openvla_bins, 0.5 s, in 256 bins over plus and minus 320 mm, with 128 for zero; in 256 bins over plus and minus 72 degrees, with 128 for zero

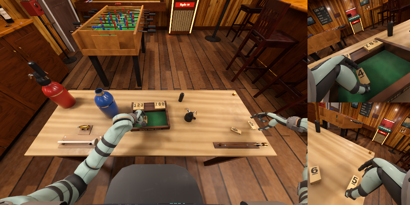R 587 116 584, -42 55 72, 0 -80 61, 41, tips 13 3 105, 13 77 106, 5 37 62. L -54 102 625, 42 52 74, 6 80 -60, 30, tips 13 -10 104, 13 -67 105, 5 -36 59. Base. Head 0 46. Camera 581, 0 -60 -80

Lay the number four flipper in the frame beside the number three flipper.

128 128 128 129 128 127 132 128 128 128 128 128 128 128 128 128 128 124 122 128 128 128 47 128 128 128 128 128 128 128 128 127 128 128 128 128 128
